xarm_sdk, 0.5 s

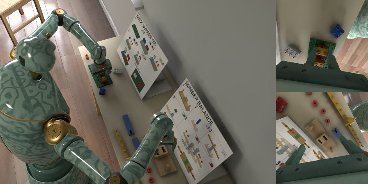R 456 -418 165, 1 0 -100, -81 58 0, 110. L 454 163 49, 1 0 -100, -99 13 -1, 31. Base. Camera 94 -888 1374, 29 52 -80, 86 -51 -2
right.set_servo_cartesian([455.6, -418.4, 164.9, -179.8, 0.3, -125.6])
right.set_gripper_position(850)
left.set_servo_cartesian([453.7, 163.4, 49.2, -179.3, 0.2, -97.7])
left.set_gripper_position(237)
base.move(0.0, 0.0, 0.0)

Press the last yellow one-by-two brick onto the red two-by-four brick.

left.set_servo_cartesian([453.5, 162.1, 42.0, -179.4, 0.2, -97.2])
left.set_gripper_position(160)
